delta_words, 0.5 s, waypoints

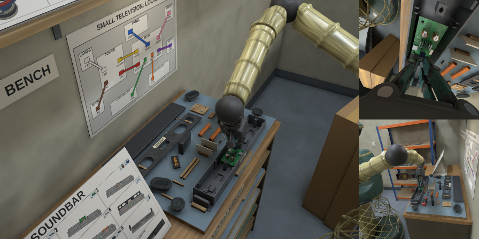R 206 802 885, 26 89 38, -85 2 53, 12. Base. Camera 897, 0 62 78, 100 1 0

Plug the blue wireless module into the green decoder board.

R down 23 away 1 tipaway 0 close 5 B500500500
